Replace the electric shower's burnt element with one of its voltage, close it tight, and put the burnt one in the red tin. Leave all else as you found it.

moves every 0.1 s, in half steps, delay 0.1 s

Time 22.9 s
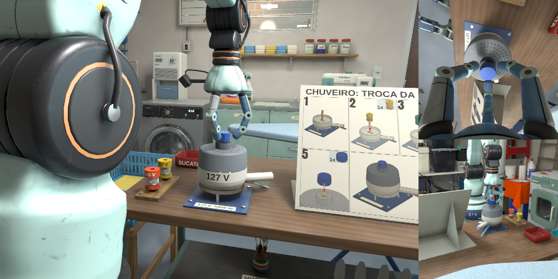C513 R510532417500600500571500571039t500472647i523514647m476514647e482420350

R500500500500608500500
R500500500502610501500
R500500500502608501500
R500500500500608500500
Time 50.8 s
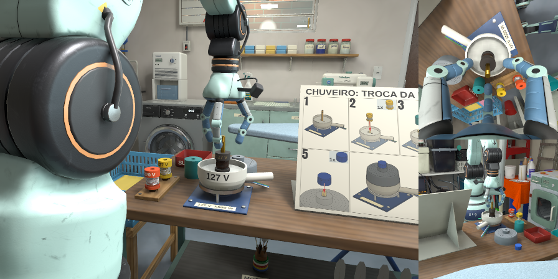C513 R509536417500600500403500476062t500461646i534519646m466520647e483421352

hold
R500512500t500505500i496498500m505497500
R500526500
R500532500i496498500
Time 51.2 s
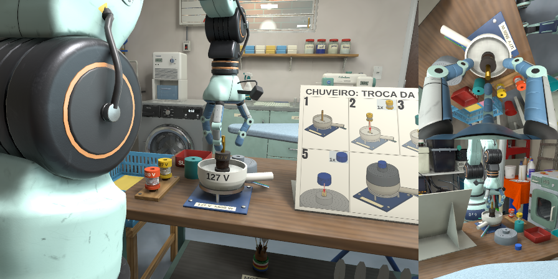C513 R509539416500600500403500476056t500465646i531518646m469518647e483422353

R500532500t500504500i496498500m505497500
R500524500t500504500i496498500m505497500
R500514500t500504500i496498500
Rt500504500i496498500m505497500
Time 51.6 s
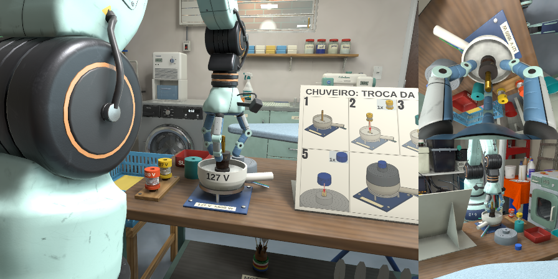C513 R509544416500600500403500476045t500469646i527516646m474515647e485423356

R500502500t500504500i496498500m505497500
Rt500504500i496498500m505497500
Rt500504500i496498500m505497500
Rt500504500i496497500m505497500
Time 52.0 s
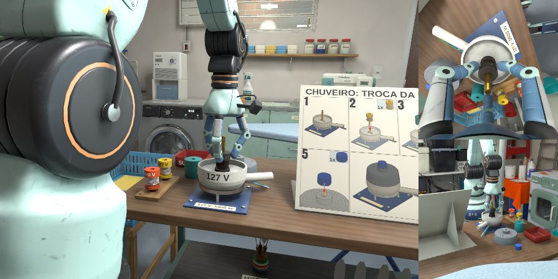C513 R509544416500600500403500476035t500474646i523514646m479512647e485423356

Rt500504500i496497500m501500499
Rt500499500i499499500m500500499
Rt500514494i483490491m519489490
Rt500525487i470483480m533481478
R500496500t500527486i468482478m535480476
R500490500t500528484i468481476m535480474
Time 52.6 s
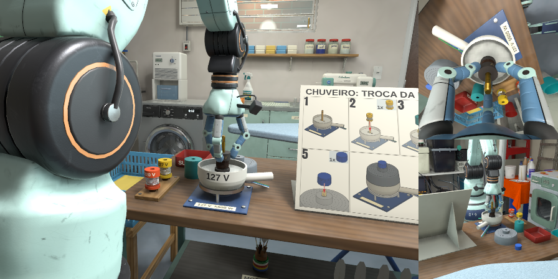C513 R509544417500600500403500476029t500476646i519512646m481510646e485423356

R500482500t500531482i465479472m538479470
R500464500t500534479i462477467m541478464
R498452499t500533480i462478468m540477465
R500432500t500527485i466482476m534479474
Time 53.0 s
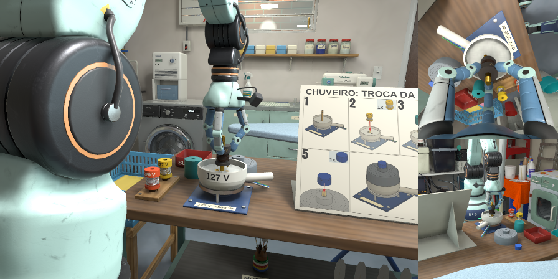C513 R509538417500600500403500476028t500477645i520510645m483512646e483421353

R500412500t500525487i468484479m530480478
R500410500t500527485i466483476m532479475
R497428505t500530482i463481472m536477470
R492464527t500533479i460479467m539476465
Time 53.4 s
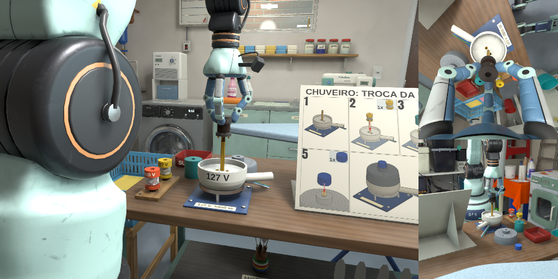C513 R509520417500600500403500476028t500477645i520511645m482511646e479418345

R486494554t500535478i459478465m540475463
R478520577t500534478
R472534592t500532480i461479468m538475466
R471542598t500527485i466482476m533478474
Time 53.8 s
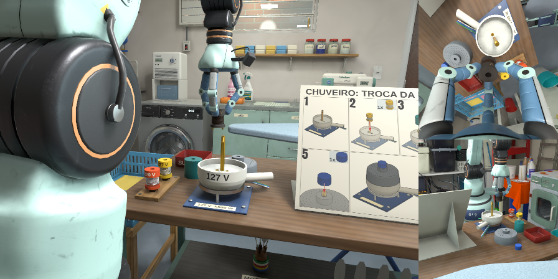C513 R504522433500600499403500476028t500477645i520511645m483511646e482423357

R473546595t500529483i463481472m535477470
R472548592t500533480i460479467m539475465
R470550596t500534478i459478464m540474462
R472550597
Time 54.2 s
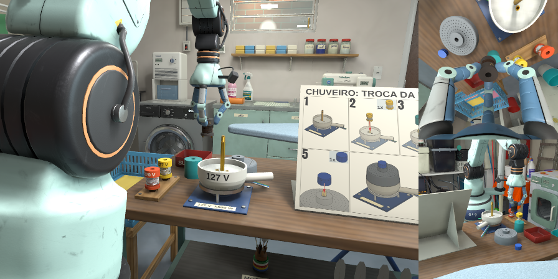C513 R498533453500600499403500476028t500477645i520511645m482511646e483434376

R474550593m540474463
R476550589
R475550587
R481540567
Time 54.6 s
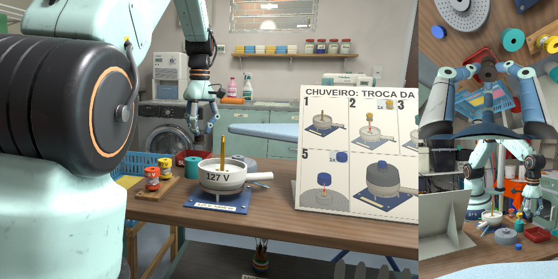C513 R492544473500600499403500476028t500478645i520511645m482511646e482450393

R487526545
R493512521t500532481i460480468m538475466
R499504506t500527485i465483475m533478474
Rt500524488i468484479m530479478
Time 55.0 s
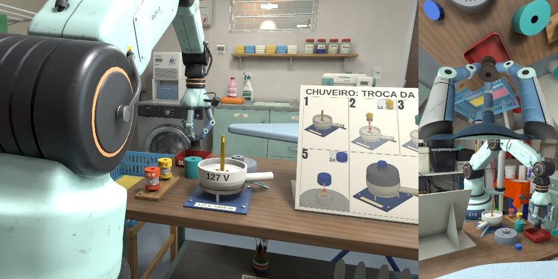C513 R490547479500600499403500476028t500477645i519512645m482511646e481456397

hold
R500502500t500522489i471485481m528481480
R500514500t500518492i476489487m523484486
R498530499t500515494i480491490m519486489
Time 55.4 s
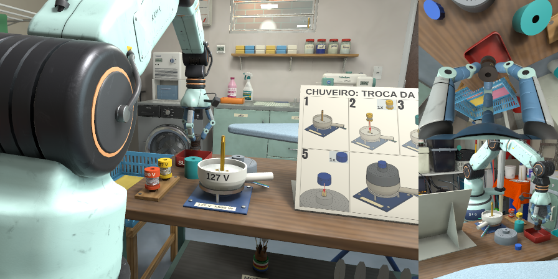C513 R491548479500600500403500476029t500477646i519512645m481510646e481456397

R498540499t500512495i483493492m516488491
R496542500t500511496i486494494m515489492
R498534499t500510496i488495495m514491493
R500522500t500509497i489495496m513492494
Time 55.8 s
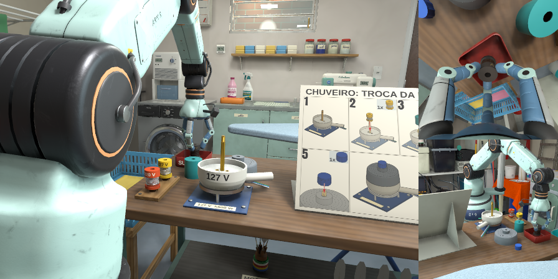C513 R490557479500600500403500476030t500476646i519513646m480509647e481459399

Rt500509497i490495496m513493494
R500502500t500508497i491495496m512493495
Rm512494495
Ri491495496m511494495
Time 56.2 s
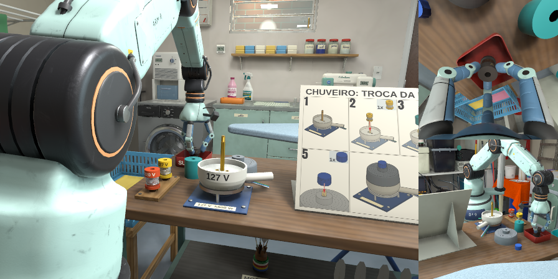C513 R490558479500600500403500476030t500475646i519512646m480510647e481460400

Rt500506497i493497497m508495496
Rt500502499i498499499m503498499
Rt500499500i501501500m499500500
Rt500497500i502502500m497501500
Rt500495500i504503500m496502500
Rt500487500i511506500m487508499
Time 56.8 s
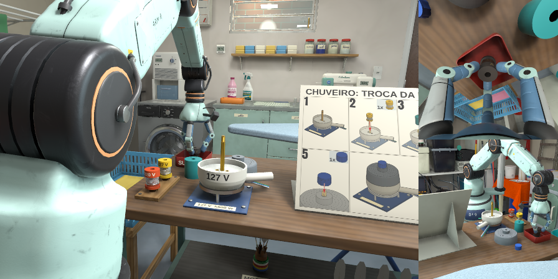C513 R490558479500600500403500476036t500472646i522514646m478511647e481460400

Rt500491500i510504500m489507499
Rm493506499
Rm498502500
hold
